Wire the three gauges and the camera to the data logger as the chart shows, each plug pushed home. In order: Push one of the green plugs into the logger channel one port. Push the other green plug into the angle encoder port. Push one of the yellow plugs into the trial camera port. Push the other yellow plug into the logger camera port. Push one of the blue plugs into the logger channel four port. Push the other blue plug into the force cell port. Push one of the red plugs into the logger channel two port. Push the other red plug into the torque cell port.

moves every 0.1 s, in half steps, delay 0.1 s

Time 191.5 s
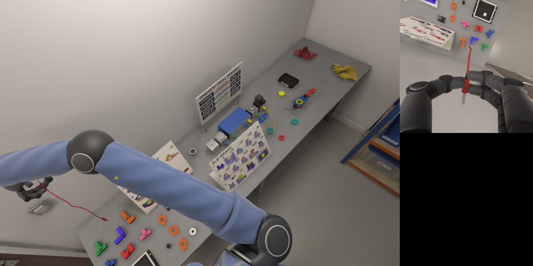C558 R297708322501600500447501415003t500486658i515511660m485513661e412618313

R501498496
hold
hold
hold
hold
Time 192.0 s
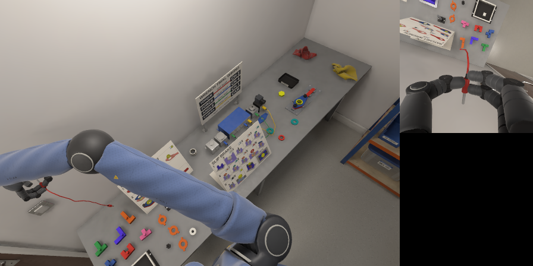C558 R297708322500600500447500415003t500486658i515511660m485513661e412618313

hold
hold
hold
hold
hold
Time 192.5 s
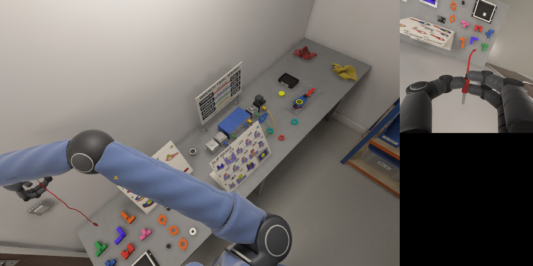C558 R297708322500600500447500415003t500486658i515511660m485513661e412618313

R503500495
hold
R503498497
hold
hold
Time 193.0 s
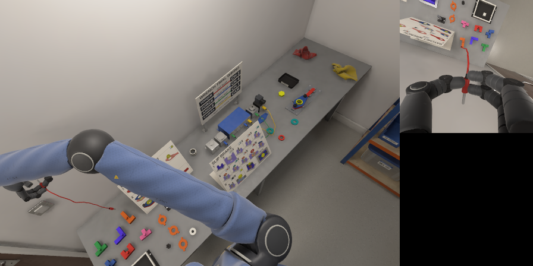C558 R297708322500600500447500415003t500486658i515511660m485513661e412618313

hold
hold
hold
hold
hold
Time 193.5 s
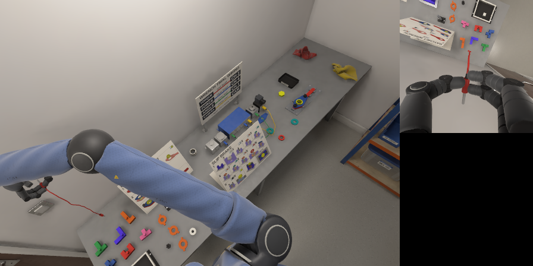C558 R297708322500600500447500415003t500486658i515511660m485513661e412618313

hold
hold
hold
hold
hold
